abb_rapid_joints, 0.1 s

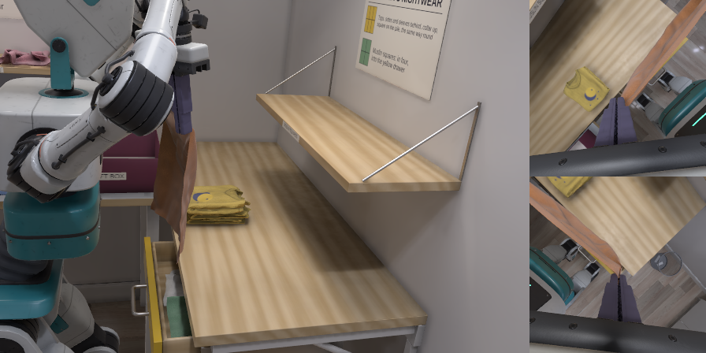R joints 139 42 -82 107 -48 111 -142, 309 -169 1207, 13 3 -99, 60 -80 6, 3. L joints 137 34 -78 107 -50 107 -138, 310 114 1207, 20 -4 -98, -64 -76 -10, 2. Torso joints 318. Base. Camera 184 -1171 1504, 27 89 -36, 96 -26 9
T_ROB_R: MoveAbsJ [138.7,42.3,-82.0,106.6,-47.6,110.9,-141.9], vmax, fine, tool0;
T_ROB_R: g_MoveTo 2.5;
T_ROB_L: MoveAbsJ [137.2,34.3,-78.3,106.7,-50.5,106.7,-137.6], vmax, fine, tool0;
T_ROB_L: g_MoveTo 1.8;
Set_torso [318.2];
Set_base [0.0,0.0,0.0];

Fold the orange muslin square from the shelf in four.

T_ROB_R: MoveAbsJ [139.0,42.0,-81.8,105.7,-47.4,111.5,-142.0], vmax, fine, tool0;
T_ROB_R: g_MoveTo 5.4;
T_ROB_L: MoveAbsJ [137.5,34.1,-78.1,105.9,-50.2,107.4,-138.0], vmax, fine, tool0;
T_ROB_L: g_MoveTo 3.2;
Set_torso [293.8];
Set_base [0.2,0.0,0.0];
